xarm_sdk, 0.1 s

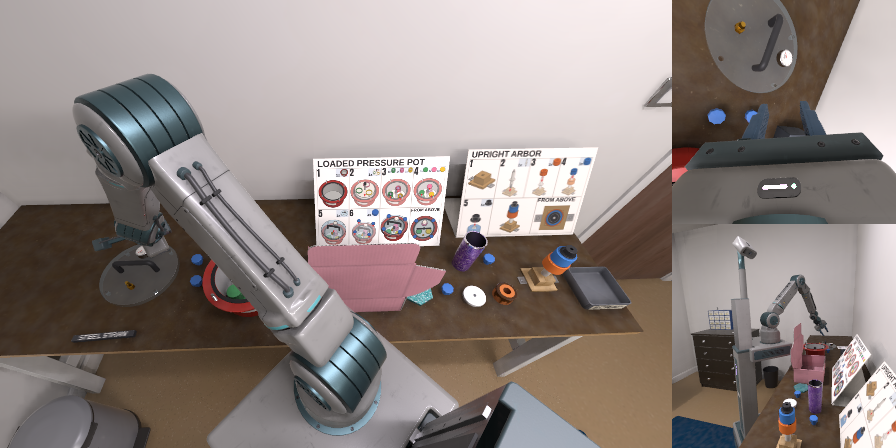R 675 81 179, 60 -2 -80, 79 -17 59, 45. Base. Head -47 50. Camera -7 94 821, 43 -47 -77, -73 -68 1
arm.set_servo_cartesian([675.4, 81.2, 178.9, 143.5, -4.8, 81.3])
arm.set_gripper_position(347)
base.move(0.0, 0.0, 0.0)
head.move(-46.9, 50.0)

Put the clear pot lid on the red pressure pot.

arm.set_servo_cartesian([715.4, 112.1, 170.5, 151.3, -21.2, 70.3])
base.move(-0.1, 0.0, 0.0)
